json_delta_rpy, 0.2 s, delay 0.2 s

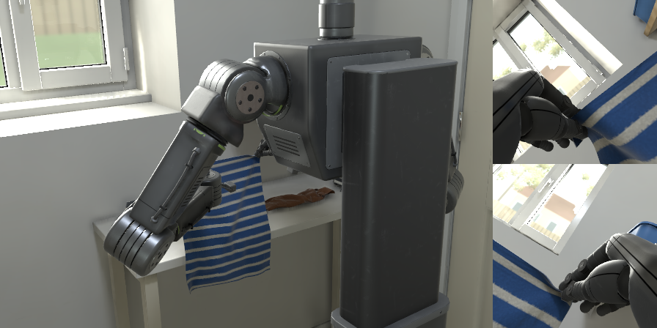R 495 -118 1021, 79 32 -51, 52 7 85, 0, tips 13 39 105, 19 43 106, 3 42 105, -11 38 102, -23 39 91. L 495 117 1021, 85 -9 -52, -51 11 -85, 0, tips 11 -38 105, 19 -43 106, 2 -39 106, -10 -38 102, -24 -40 92. Base. Camera -701 672 1420, 81 -51 -29, -54 -84 -3

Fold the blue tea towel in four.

{"right": {"position": {"x": 18.3, "y": 0.0, "z": -8.0}, "rotation": {"roll": -0.2, "pitch": 1.1, "yaw": 0.0}}, "left": {"position": {"x": 17.5, "y": -0.2, "z": -7.9}, "rotation": {"roll": 0.1, "pitch": 0.6, "yaw": 0.0}}}
